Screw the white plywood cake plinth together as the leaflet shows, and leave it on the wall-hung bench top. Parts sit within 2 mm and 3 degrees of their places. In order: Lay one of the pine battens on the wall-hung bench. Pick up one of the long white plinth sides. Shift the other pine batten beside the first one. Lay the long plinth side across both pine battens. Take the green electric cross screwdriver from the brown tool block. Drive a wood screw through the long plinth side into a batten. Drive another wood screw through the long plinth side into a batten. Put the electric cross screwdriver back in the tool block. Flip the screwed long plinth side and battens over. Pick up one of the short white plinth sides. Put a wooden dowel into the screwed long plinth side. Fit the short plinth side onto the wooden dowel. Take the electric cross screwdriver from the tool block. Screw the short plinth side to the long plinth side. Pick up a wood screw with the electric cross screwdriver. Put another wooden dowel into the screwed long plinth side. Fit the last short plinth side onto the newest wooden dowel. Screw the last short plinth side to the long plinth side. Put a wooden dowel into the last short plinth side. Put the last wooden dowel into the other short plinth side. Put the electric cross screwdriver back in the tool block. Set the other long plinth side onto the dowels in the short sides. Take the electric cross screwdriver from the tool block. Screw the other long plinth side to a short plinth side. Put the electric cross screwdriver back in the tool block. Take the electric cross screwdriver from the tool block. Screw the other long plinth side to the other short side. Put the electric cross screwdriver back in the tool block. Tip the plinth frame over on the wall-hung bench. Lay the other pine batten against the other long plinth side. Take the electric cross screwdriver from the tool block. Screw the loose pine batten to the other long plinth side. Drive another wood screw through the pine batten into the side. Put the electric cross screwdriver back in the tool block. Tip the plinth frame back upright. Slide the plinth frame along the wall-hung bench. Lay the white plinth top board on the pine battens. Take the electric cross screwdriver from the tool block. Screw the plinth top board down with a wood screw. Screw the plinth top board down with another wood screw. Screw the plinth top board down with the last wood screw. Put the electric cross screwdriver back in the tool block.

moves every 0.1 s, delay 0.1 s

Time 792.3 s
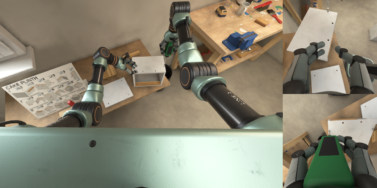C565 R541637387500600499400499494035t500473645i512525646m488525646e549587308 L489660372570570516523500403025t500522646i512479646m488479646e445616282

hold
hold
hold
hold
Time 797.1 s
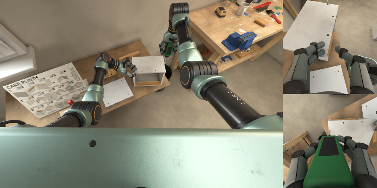C565 R541638389501600500400501493035t500473645i512525646m488525646e549586311 L489668373570569518523502403025t500522646i512479646m488480646e445616284

Lm500486504
hold
hold
hold
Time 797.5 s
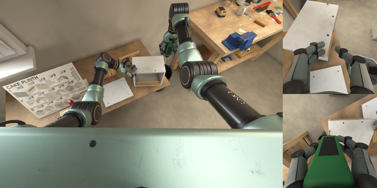C565 R541638389501600500400501493035t500473645i512525646m488525646e549586311 L489668373570569518523502403025t500522646i512479646m488480646e445616284

Lm500485504
hold
R500507499
R500508499
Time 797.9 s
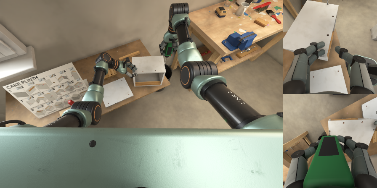C565 R541638389501600500400501493035t500473645i512525646m488525646e549586310 L489668373570569518523502403025t500522646i512479646m488480646e445616284

hold
R500509499 Lm500485503
Lm500485503
hold
